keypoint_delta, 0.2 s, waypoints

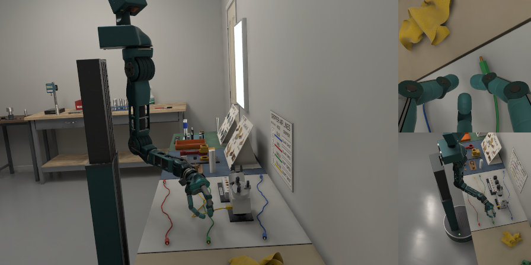R -1 549 1172, 30 73 -61, -42 68 60, 18, tips 0 -18 152, 15 9 153, -15 9 152. Base. Camera 646, -1 20 98, 100 6 0

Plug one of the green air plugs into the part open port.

R513521500462508494478501496t500500500i500500501m500500500 B500500500
